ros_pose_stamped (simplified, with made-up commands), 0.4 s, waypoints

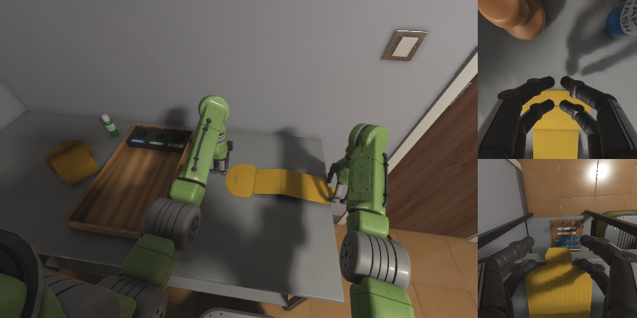R 569 -270 14, 0 0 -100, -100 3 0, 60, tips 18 -38 147, 18 38 147, -18 38 146, -18 -38 146. L 580 145 56, 0 -1 -100, 100 -3 0, 7, tips 19 11 147, 18 -12 147, -18 -11 147, -18 11 147. Base. Camera 110 11 674, 64 9 -76, 14 -99 0
right_pose: {position: {x: 0.5693, y: -0.2701, z: 0.0144}, orientation: {x: -0.697, y: 0.717, z: -0.001, w: 0.001}}
right_gripper: {position: 0.0603}
right_thumb: {thumb_x: 0.0184, thumb_y: -0.0382, thumb_z: 0.1466}
right_index: {index_x: 0.0184, index_y: 0.0381, index_z: 0.1472}
right_middle: {middle_x: -0.0184, middle_y: 0.0382, middle_z: 0.1461}
right_ring: {ring_x: -0.0184, ring_y: -0.0384, ring_z: 0.1462}
left_pose: {position: {x: 0.5798, y: 0.1451, z: 0.0562}, orientation: {x: 0.717, y: 0.698, z: -0.004, w: 0.001}}
left_gripper: {position: 0.0068}
left_thumb: {thumb_x: 0.0190, thumb_y: 0.0112, thumb_z: 0.1473}
left_index: {index_x: 0.0184, index_y: -0.0116, index_z: 0.1469}
left_middle: {middle_x: -0.0184, middle_y: -0.0115, middle_z: 0.1471}
left_ring: {ring_x: -0.0184, ring_y: 0.0112, ring_z: 0.1467}
base: {forward: 0.0000, left: 0.0000, turn_left: 0.000}

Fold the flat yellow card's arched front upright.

right_pose: {position: {x: 0.5688, y: -0.2701, z: 0.0116}, orientation: {x: -0.696, y: 0.718, z: -0.001, w: 0.001}}
right_gripper: {position: 0.0605}
right_thumb: {thumb_x: 0.0184, thumb_y: -0.0384, thumb_z: 0.1468}
right_index: {index_x: 0.0184, index_y: 0.0378, index_z: 0.1471}
right_middle: {middle_x: -0.0184, middle_y: 0.0386, middle_z: 0.1470}
right_ring: {ring_x: -0.0184, ring_y: -0.0383, ring_z: 0.1468}
left_pose: {position: {x: 0.5804, y: 0.1630, z: 0.0364}, orientation: {x: 0.717, y: 0.697, z: -0.002, w: -0.001}}
left_gripper: {position: 0.0070}
left_index: {index_x: 0.0184, index_y: -0.0117, index_z: 0.1464}
left_middle: {middle_x: -0.0184, middle_y: -0.0118, middle_z: 0.1464}
left_ring: {ring_x: -0.0184, ring_y: 0.0115, ring_z: 0.1469}
base: {forward: 0.0001, left: 0.0001, turn_left: 0.000}
